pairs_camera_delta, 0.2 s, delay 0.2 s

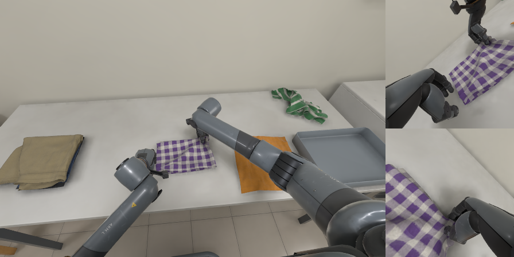R 46 57 828, 9 90 43, -20 -41 89, 0, tips 18 41 122, 24 57 125, 6 58 124, -13 51 121. L -166 156 681, -3 61 79, 9 79 -61, 31, tips 17 -23 124, 26 -71 124, 6 -70 124, -15 -71 121. Base. Head -7 49. Camera 1488, 0 -66 -75

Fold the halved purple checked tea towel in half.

R: position x=+0 y=+1 z=+1 grip=+9 thumb thumb_x=-1 thumb_y=-8 thumb_z=+1 index index_x=+0 index_y=+3 index_z=-1 middle middle_x=+0 middle_y=+1 middle_z=+0 ring ring_x=-1 ring_y=+9 ring_z=+0 | L: position x=+0 y=+0 z=+0 grip=+1 thumb thumb_x=+0 thumb_y=+0 thumb_z=+0 index index_x=+0 index_y=+0 index_z=+0 middle middle_x=+0 middle_y=+0 middle_z=+0 ring ring_x=+0 ring_y=+0 ring_z=+0 | base forward=+0 left=+0 turn_left=+0.0
